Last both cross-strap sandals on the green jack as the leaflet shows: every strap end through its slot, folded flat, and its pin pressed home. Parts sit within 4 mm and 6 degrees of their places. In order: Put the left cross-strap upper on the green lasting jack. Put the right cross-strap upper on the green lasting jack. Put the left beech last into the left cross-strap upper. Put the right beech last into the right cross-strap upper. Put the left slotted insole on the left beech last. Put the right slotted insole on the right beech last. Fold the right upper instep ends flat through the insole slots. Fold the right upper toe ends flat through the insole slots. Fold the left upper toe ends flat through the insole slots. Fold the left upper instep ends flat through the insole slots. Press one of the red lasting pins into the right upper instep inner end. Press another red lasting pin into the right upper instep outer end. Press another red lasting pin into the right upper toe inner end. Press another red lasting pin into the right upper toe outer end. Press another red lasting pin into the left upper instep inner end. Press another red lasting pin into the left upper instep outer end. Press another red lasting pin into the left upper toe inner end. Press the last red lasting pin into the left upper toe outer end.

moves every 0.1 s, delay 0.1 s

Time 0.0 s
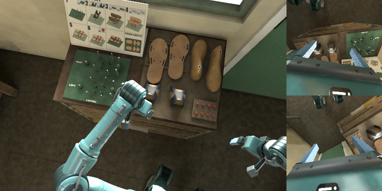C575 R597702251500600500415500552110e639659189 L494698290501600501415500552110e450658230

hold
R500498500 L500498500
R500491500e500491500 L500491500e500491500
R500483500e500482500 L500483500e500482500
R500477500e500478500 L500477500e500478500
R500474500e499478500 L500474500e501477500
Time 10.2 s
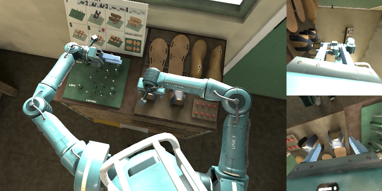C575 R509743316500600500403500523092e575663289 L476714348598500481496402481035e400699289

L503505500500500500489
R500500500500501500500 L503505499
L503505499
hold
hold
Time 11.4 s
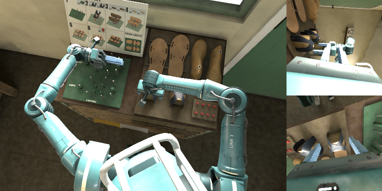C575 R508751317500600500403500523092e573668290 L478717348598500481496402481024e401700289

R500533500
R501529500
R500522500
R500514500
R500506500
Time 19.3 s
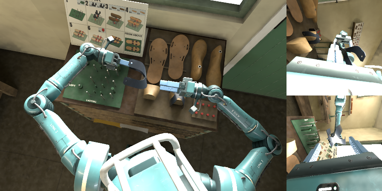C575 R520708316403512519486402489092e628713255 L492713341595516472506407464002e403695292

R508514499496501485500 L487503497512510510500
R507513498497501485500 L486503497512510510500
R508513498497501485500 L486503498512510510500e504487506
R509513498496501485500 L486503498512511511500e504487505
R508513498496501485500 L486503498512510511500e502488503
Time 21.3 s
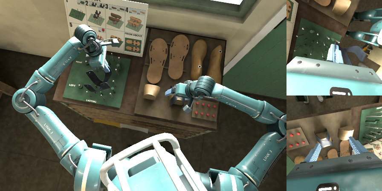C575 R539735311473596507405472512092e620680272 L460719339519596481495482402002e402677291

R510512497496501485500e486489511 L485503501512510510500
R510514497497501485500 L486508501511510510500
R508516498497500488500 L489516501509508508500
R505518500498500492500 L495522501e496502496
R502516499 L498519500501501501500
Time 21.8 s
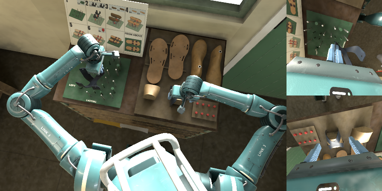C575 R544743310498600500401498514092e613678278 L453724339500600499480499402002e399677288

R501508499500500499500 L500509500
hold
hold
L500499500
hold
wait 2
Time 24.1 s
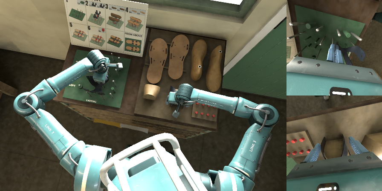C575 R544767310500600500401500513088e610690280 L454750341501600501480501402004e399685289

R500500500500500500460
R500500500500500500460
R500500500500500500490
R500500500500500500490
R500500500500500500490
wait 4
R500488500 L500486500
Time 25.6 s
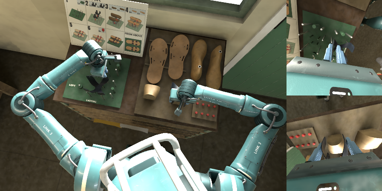C575 R544750309499600501401499514072e612683279 L456733340507600494486495401014e400681290

R489466503503499510500e509486492 L514485498487489490500e506499507
R485476504504499514500 L514487497487490490500
R484485504504498516500 L514487497487490491500
R484488505505499516500 L514487497487489491500
R483490505505499516500 L514487498487489490500
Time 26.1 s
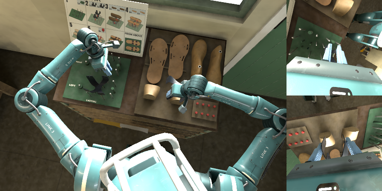C575 R536734312473596507404473510072e619679274 L465724339530591472504470405017e404680293

R483490505505499516500 L513486498488490490500
R484490504504498517500 L513486498488490490500
R485489504504498516500 L514486498487489490503
R484489504505499516500 L514486499487489490500
R483489504505499516500 L514486499487490490500
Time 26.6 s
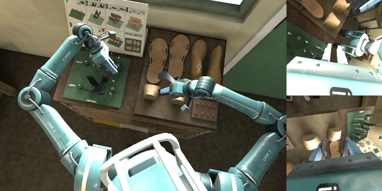C575 R527728314445583514417445504072e623686270 L472717338554575460514446417020e405682295

R484489504504498516500 L514485499487490490500
R485488504504498516500 L513485499488489490500
R485488504505499517500 L513485500488489490500
R485488503505499517500 L513485500487489490500
R485488503505498516500 L514485500487489490500
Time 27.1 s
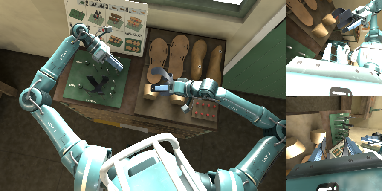C575 R519722316423561518438422497072e625695266 L479708338574552458516425436020e404685294

R485488504505498516500 L513485500487490490503
R485487503504499516500e498517497 L513485500487490490500
R485487503504499516500e496518498 L513485501487490490500
R486487503505498516500 L512484501488489490500
R486487504505498516500 L512484501488489490500
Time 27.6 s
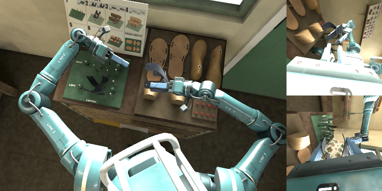C575 R511715318408533520464408488072e624706265 L486700338589527464510410459023e401688291

R487487504504499516500 L512484502487489490500
R487487503504499517500 L512485502487490490500
R487487503505499516500 L511485502487490490500
R488488502505499515500 L511486502488490491500
R493492501503499510500 L506491501493493494500
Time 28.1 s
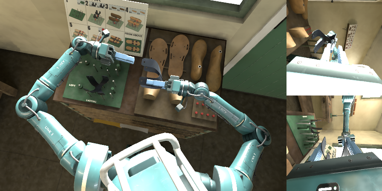C575 R504708320402503520493402479072e615723263 L493692339598502479499402482023e398690287

hold
hold
hold
hold
L510500499500499500500e503497504
L520499497500498500500
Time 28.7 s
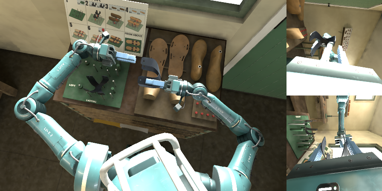C575 R503707320402500519496402478072e614725262 L494691339598500482497401484023e398690287

L526499495
L526500495
L520500496
L513500497
L506500499
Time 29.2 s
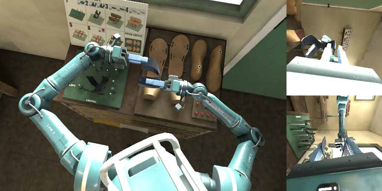C575 R503707320402500519496402478072e614725262 L506690337599500483497401484023e401691291

L502500500
hold
L500500500500500499477
hold
L500500500500500500500
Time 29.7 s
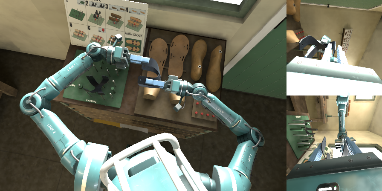C575 R503707320402500519496402478072e614725262 L507690337599499483496401484010e401691291

hold
hold
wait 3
R500500500500500500512
hold
hold
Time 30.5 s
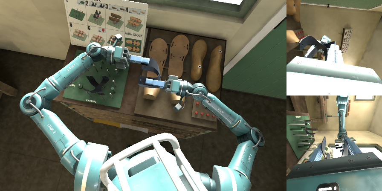C575 R503707320402500519496402478079e614725262 L507691337599499483497401484002e401691291

hold
R505500499 L493500501
R514500497 L481500503
R525501496500500499507 L474502504503502502500
R535502495500501498500 L472506505508506506500
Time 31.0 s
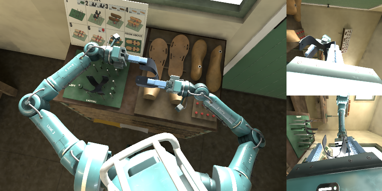C575 R508707319402500519496402478084e617725259 L501691338598500483497401484002e399691289

R537505500499501495500 L476510505511509509500
R530510508497502490500 L483511503511510510500
R523513515497503486500e516474502 L487511503512511510500
R519514517497503485500 L488511503512511510500
R519514518497504485497 L488511503512510510500e509489510
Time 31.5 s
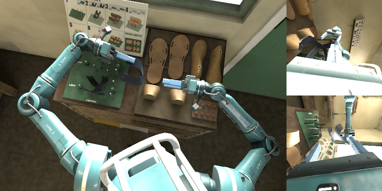C575 R524712323404517523479404482091e627716255 L491696340592521468509407463002e403688293

R518515517497504485500 L487511503513510510500
R518514516497503485500 L487511503513510510500
R518514517496504485500 L486511504512510511500
R518514517496504485500 L487511504512510511500
R519514517497503485500 L487511504512510510500
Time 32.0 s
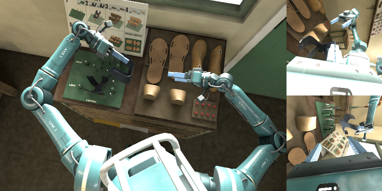C575 R534720332414544527452413491088e628706260 L484702341579547460517421440002e407683297

R519513517497504485497 L487511504512511510500
R519513516497504485500 L486510504512511510500
R519513516497504485500 L486510505512510510500
R519514516497503485500e494484511 L486510505512510510500
R519513517497503485497 L486510505512510510500
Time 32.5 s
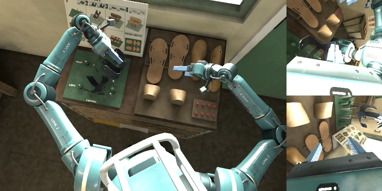C575 R544727341432568528429429499085e626698265 L476708344559570460516441421002e411679299

R520513517497504485500 L486510506512510510500
R519513516497504486500 L486510506512510510500
R520512516497504485500 L486510506513510510500
R520512515497504485500 L486510506512510510500
R520512516497503485500 L486509506512511510500
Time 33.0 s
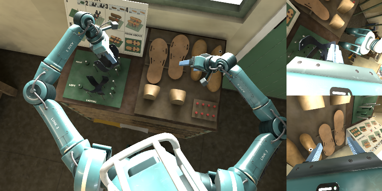C575 R555735350456585528413452508082e620692272 L468714347537588469509464407002e411676299

R520512516497503485497 L487509506512511510500
R520512515497504485500 L486509507512510510500
R520511516497504485500 L485508507513510510500
R520511516497504485500 L486508507513510510500
R520512515497503485497 L487511507512510510500
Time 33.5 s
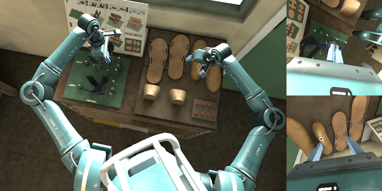C575 R566741359483596524404479516079e611688280 L461718350515598487495487401002e409674297

R521515516497503485500 L487517507511510509500
R517517515498503488500 L490522505509507507500
R509518510499502493500 L495525502505503504500
R504515505 L499519500
R502508502 L500509500
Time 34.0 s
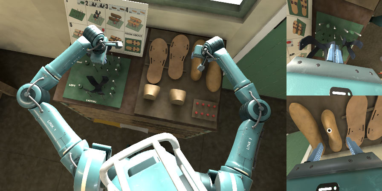C575 R574750365504598520402500521076e601689285 L456729353501600501483501401002e406677296

hold
hold
hold
hold
R501507502 L501508500e501500501
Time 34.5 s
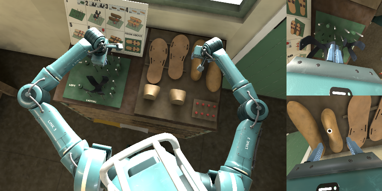C575 R575751366504598520402500521076e601689285 L456730353501600501483501401002e406677296

R502515504500501499500 L501518500e501502501
R502523506 L501524500
R500526506500500500500 L501525500
R501528506 L501524500
R501527506 L501521499
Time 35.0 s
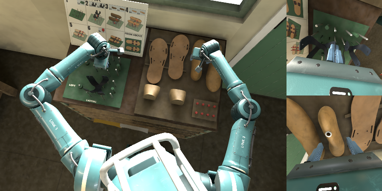C575 R576763369505598520402500521076e595696287 L456742353501600501483501401002e407681296

R501522505 L500517499
R500517503 L500513500
R500512503 L500511500
R501510502 L500508500
L500505500
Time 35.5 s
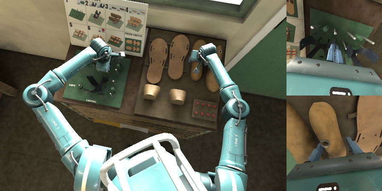C575 R576772370505598520402500521076e589701288 L456749353501600501484501401002e407683297

hold
R500500500
hold
R500500500500500500460 L500500500500500500512
R500500500500500500460
R500500500500500500460
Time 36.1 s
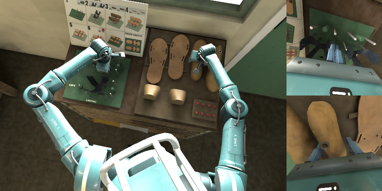C575 R576772370505598520402500521066e589701288 L456750353501600501484501401010e407684297

R500500500500500500460
R500500500500500500490
R500500500500500500490
R500500500500500500490
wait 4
R500488500 L500486500
R500475500 L500473500499500499503
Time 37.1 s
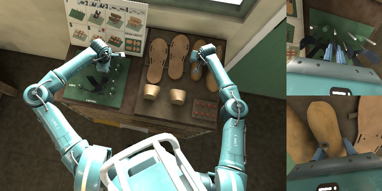C575 R576771370505598520402500521056e590700287 L456748353501600501484501401014e407683296

R500460501 L503463497497498497500
R498453499501500501500 L506463493494495495505
R493451496502500504500 L509472490491493493500
R487456492502499507500 L512483488489491491504
R480467488503498511500 L513489487488490490500
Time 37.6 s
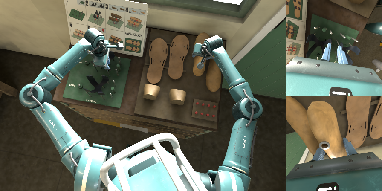C575 R574750369501598522402496521056e597691286 L460732350511599491491492401025e407679296

R475476485505498515500 L513491487487490489505
R474482482505499516500 L512492487487490489500
R473484482504499516500 L512491488488490490504
R472485483504498516500 L512491488488490490500e498502499
R473485483505498516500 L513490488488490490505e496501496
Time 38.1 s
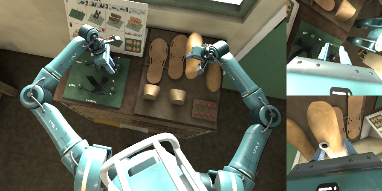C575 R559738360471591529408465517056e613690278 L467727343536589471507466406034e406681296

R474485483505499516500 L513490488488490489500
R473485482505499516500 L513490488488490489504
R473483483505498516500 L512490488487490490500
R473484483505498516500 L512490488487490490504
R474484483505499516500 L513489489488490489500
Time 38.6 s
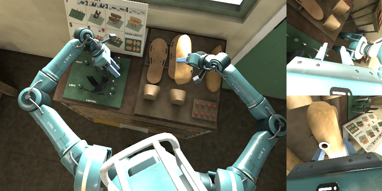C575 R546731351447577535420440511056e619695272 L474722337556573461514446417047e404683294

R474483482504499516500e509509489 L513489489488490489505
R474483482504498516500e508510489 L512489489488490489500
R474483483505498516500e506510491 L512489490488491490504
R474484482505498516500e505512491 L512489490488491490500
R475483482505498516500e503516491 L512488490488490489505
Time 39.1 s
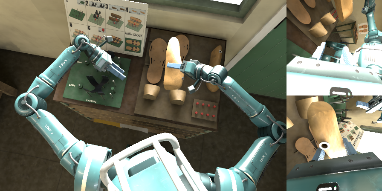C575 R531723342426554539442419503056e624700267 L480716331576551459515425435056e400686290

R475483482505499516500e501517492 L511489490488490489500
R475483482505499516500e500516493 L512489490487490489504
R475482482505498516500e498515495 L512489491487490490500
R476482481505498516500 L511489491488490490504
R475482481505498516500 L511488491488490489500
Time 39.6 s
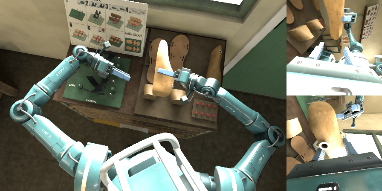C575 R516713331412523541472404493056e624711262 L487709326592522467508409459069e394689282

R475483482505498516500 L510488492488490489505
R476483482504498515500 L510488492488490490500
R479484483504499514500 L510490493489491491500
R487489489503499509500 L506494495493494494500
R495496496
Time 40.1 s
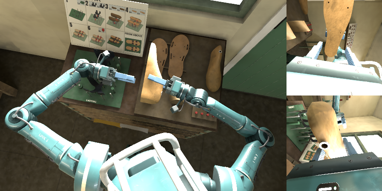C575 R505705322408498539497401486056e619719262 L492704322598501481497402478074e390691276

L500499500
hold
R500499499
R500499499501500501500
hold
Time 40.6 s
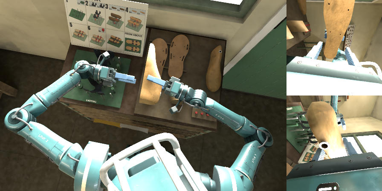C575 R505705322408497539497401485056e619720262 L492704322598501481496402478074e390691276

hold
hold
hold
L500500499
R499499499
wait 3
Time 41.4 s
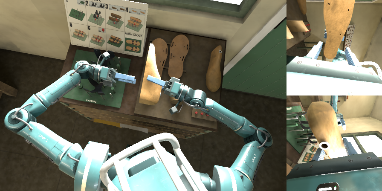C575 R505705322408497539497401485056e619720262 L492704322598501481496402478074e390691276

L509501498500499499500
L517502497501498498500
L521502497
L520501497501500500500
L516500497
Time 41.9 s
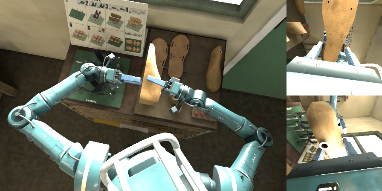C575 R505705322408497539497401485056e619720262 L501705321598499482495403477074e392693280

L511499497
L506500498
hold
hold
L500500500500500500460
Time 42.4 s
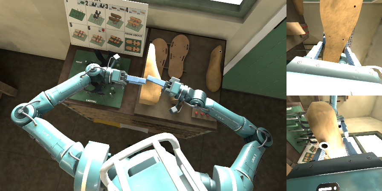C575 R505705322408497539497401485056e619720262 L504704320598499482495403477074e393694281

L500500500500500500460
L500500500500500500460
L500500499500500500460
L500499499500500500460
L500499499500500500490
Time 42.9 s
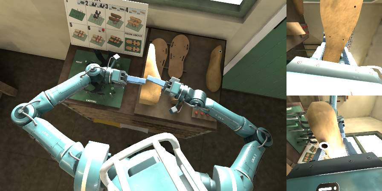C575 R505705322408497539497401485056e619720262 L504704320598499482495403477055e393694281

L500500500500500500490
R500499500 L500500500500500500490
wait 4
R500499500500500500512
hold
hold
hold
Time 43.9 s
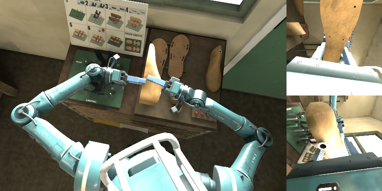C575 R505704322408497539497401485068e619720262 L504705320598500482496403477055e393694281

R505501497500500500504 L494498501
R512501494 L482498503
R522502490500500499506 L472500504503502501500
R531502487 L467502504507506505500
R534505491499500496500 L469503504510508508500
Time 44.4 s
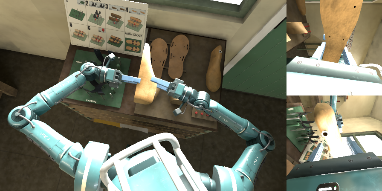C575 R512705319408497539497401486078e624722253 L495705321598503480498403474055e391692277

R534509500498501491500 L474504503512509509500
R530512509497501488500 L478505502513510509500e501492503
R526514513497501486500 L479504502513511509500e503492506
R524514515497501486500 L480504503512510509500e502493504
R525514515496501486500 L479505503512510509500
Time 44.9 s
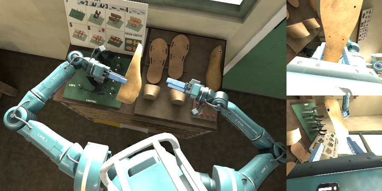C575 R529711322410517540477403490078e632714248 L481708323590527466509412453055e391688278

R525513514496501486500 L479505502512510509500
R525513515497502485500 L479504503512510509500
R525514515497502485500 L478504503512510508500
R525514514496501486500 L478504503513510508500
R525513514496501486500 L478504504512510509500
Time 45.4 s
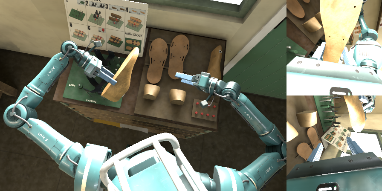C575 R543718330419543540452412497078e634707250 L469712324575551459513427433055e392685280

R525513514497501486500 L478504504512510509500
R526513514497501486500 L478503504512510509500
R526512514497501485500e499486509 L477503504512510509500
R526512514496502486500 L478504504512509509500
R527513514496502486500 L477504505512509509500
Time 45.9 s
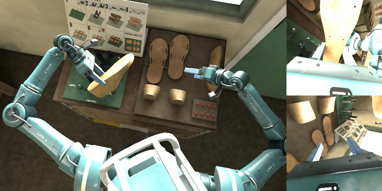C575 R555725337433563538432426502078e633702254 L458714326558572460511445417055e393684281

R526513514497501486500 L477503505512510509500
R526512514497501485500 L478503505512510509500
R527512514497501485500 L478503505512510509500e497495495
R526511513497502486500 L477502505511510509500e497494495
R527512513496502486500 L477502505511510509500
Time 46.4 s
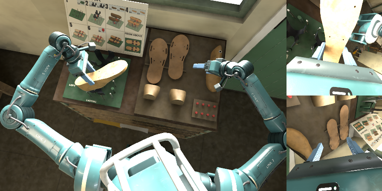C575 R571732346456583534414450509078e630696261 L444717329533590472501470405055e391681279

R527512514496501486500 L478502506512510509500
R527511514497501485500 L478502506512510509500
R526511514497501485500 L478502506512509509500
R527511514497502486500 L477505506512510509500
R527511513497502486500 L478510506512510509500
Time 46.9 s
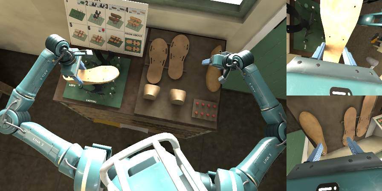C575 R586739354480594529404476513078e624693268 L432719332511599490487491401055e388681274

R527513513497501486500 L483518505509508507500
R525514514497501486500 L490526503505504504500
R520517513497501489500 L496530501502502501500
R512518509499501494500 L499528500501501500500
R505513504500500498500 L501518499
